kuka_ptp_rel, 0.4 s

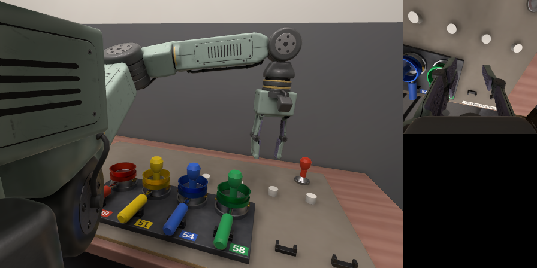R joints -25 113 76 101 64 98 83, 623 -238 158, 0 0 -100, 27 -96 0, 45. Torso joints 571. Base. Camera 78 -225 336, 92 27 -27, 30 -95 6

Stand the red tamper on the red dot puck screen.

PTP_REL {A1 13.18, A2 -1.13, A3 6.61, A4 -20.73, A5 4.64, A6 2.05, A7 8.95}
